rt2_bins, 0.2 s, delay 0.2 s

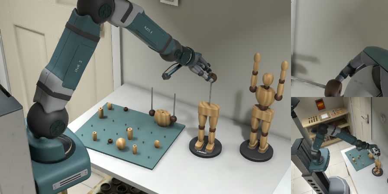R 698 4 324, 53 -50 -69, 69 72 0, 19, tips 15 23 124, 15 68 125, 7 45 64. Camera -395 -1052 1194, 51 67 -54, 80 -60 0

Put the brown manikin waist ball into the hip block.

0 128 128 123 128 128 128 245 128 128 128 128 128 128 128 128 128
